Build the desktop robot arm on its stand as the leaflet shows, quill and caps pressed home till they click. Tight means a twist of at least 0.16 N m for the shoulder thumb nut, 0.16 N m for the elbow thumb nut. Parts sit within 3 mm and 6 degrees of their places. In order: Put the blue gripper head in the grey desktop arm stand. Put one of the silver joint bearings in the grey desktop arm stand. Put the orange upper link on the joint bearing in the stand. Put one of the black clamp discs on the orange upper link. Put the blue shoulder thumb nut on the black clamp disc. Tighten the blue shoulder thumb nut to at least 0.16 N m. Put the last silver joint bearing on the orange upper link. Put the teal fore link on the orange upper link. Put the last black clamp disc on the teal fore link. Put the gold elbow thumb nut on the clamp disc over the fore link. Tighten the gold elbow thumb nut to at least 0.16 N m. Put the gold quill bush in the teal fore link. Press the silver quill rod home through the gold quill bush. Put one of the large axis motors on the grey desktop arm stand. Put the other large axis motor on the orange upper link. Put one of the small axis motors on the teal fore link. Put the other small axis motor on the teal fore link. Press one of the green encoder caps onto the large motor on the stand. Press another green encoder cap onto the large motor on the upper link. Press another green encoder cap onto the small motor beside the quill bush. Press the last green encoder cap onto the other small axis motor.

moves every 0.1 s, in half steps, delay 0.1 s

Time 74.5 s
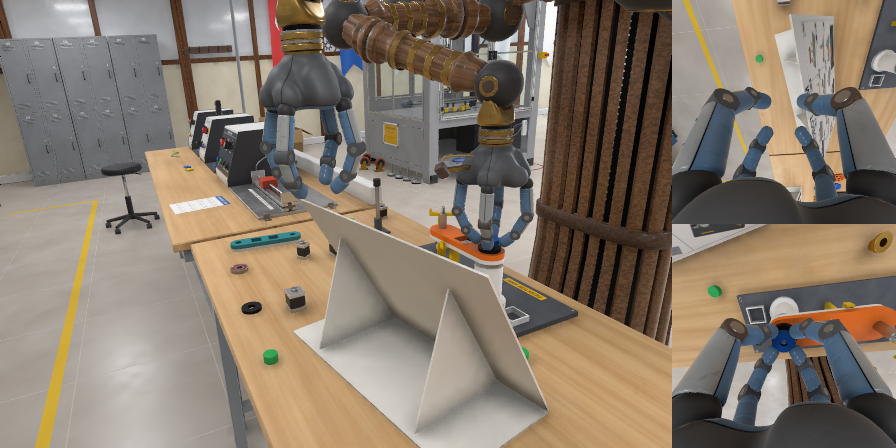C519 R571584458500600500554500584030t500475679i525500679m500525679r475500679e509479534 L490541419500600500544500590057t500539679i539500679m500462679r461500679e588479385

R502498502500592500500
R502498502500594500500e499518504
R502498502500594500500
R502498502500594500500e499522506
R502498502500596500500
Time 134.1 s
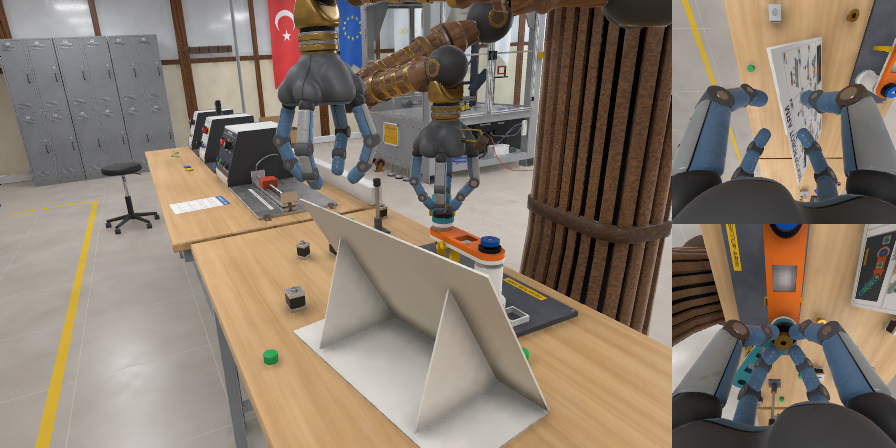C519 R555576492499600500403499525028t500476679i524500679m500524679r476499679e510520584 L495541432500600500537500593070t500545679i545500679m500455678r455500679e589482389

R502498502498402500500t500499500i501500500
R502498502500402500500r500500501e486460500
R502498502500404498500r500500501
R502498502500404498500e490466498
R502498502500404500500
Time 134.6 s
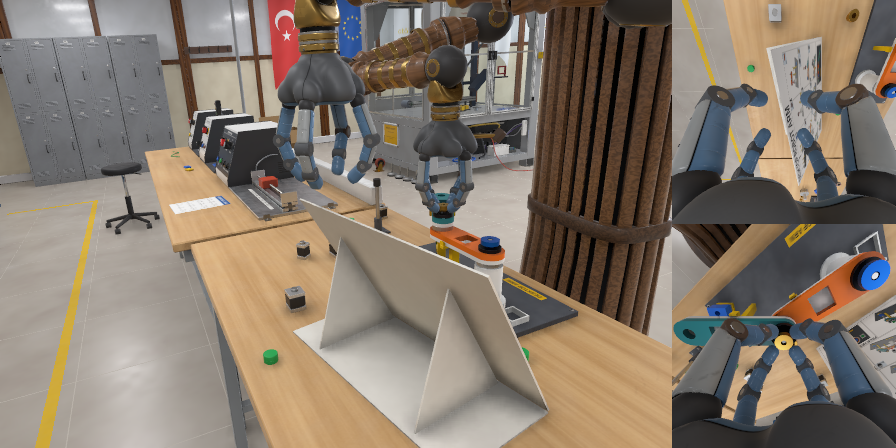C519 R556576492500600500423500437030t500475679i525500679m500525679r475500679e506509583 L495541432500600500537500593070t500545679i545500679m500455678r455500679e589482389

R502498502500404500500e491464496
R502500502500404500500t500499500
R500498502500402500500
R501498504500404500500e494470499
R501498504500406500500
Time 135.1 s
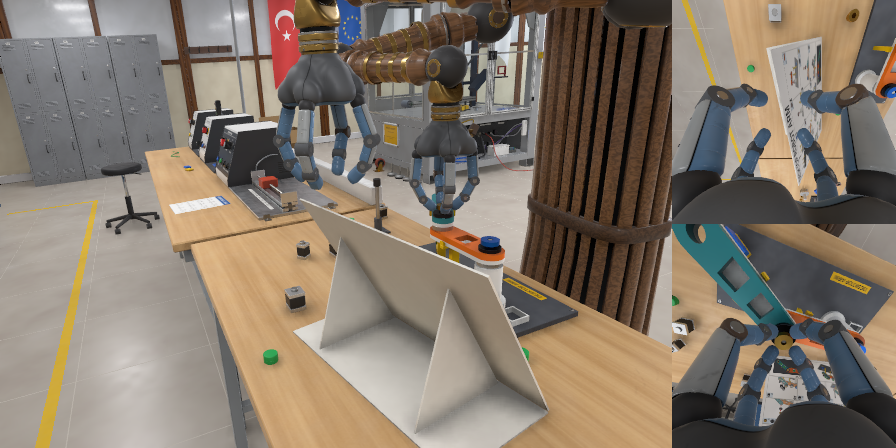C519 R555576492500600500505500400031t500474679i525500679m500525679r475500679e504500582 L495541432500600500537500593070t500545679i545500679m500455678r455500679e589482389

R502498502500408500500e494472499
R502500502500408498500
R502498502500406498500e496474497
R502498502500406500500
R502498502500408500500
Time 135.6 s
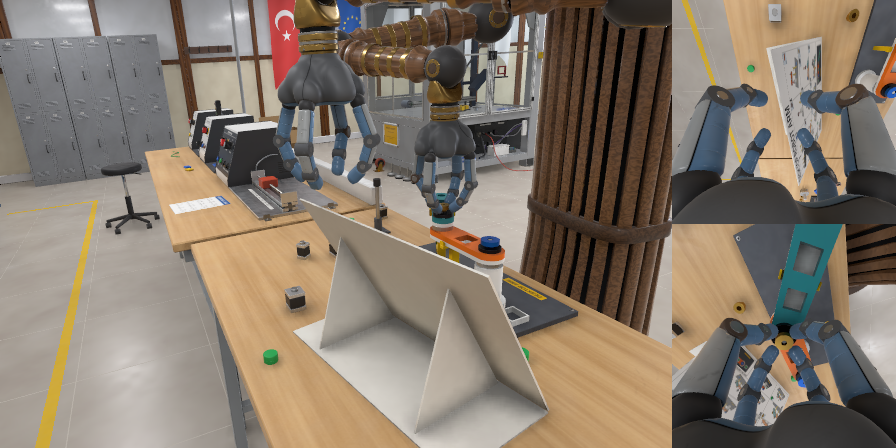C519 R555576492500600500581500442031t500474679i525500679m500525679r475500679e503492580 L495541432500600500537500593070t500545679i545500679m500455678r455500679e589482389

R502498502498408500500e498478498
R502498502498408500500
R502498502500408500500
R502498502500408500500e498480498
R502498502500408500500
